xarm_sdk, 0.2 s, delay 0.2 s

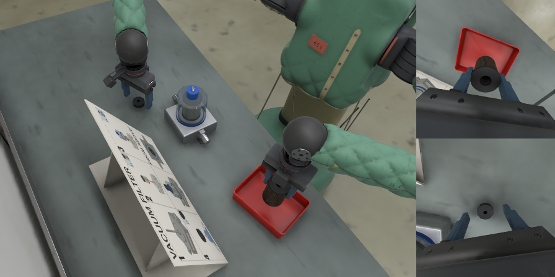R 656 -386 32, 0 0 -100, 9 -100 0, 75. L 687 121 120, 0 0 -100, 0 100 0, 54. Camera 1153 170 897, -49 -28 -82, -60 79 9
right.set_servo_cartesian([656.3, -385.9, 32.3, -179.9, -0.1, 5.1])
right.set_gripper_position(582)
left.set_servo_cartesian([687.0, 120.5, 120.2, 179.9, 0.1, 180.0])
left.set_gripper_position(421)

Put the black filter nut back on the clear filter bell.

right.set_servo_cartesian([656.6, -385.2, 16.5, -179.9, -0.1, 5.1])
left.set_servo_cartesian([687.1, 120.5, 120.4, 179.9, 0.1, 180.0])
left.set_gripper_position(349)
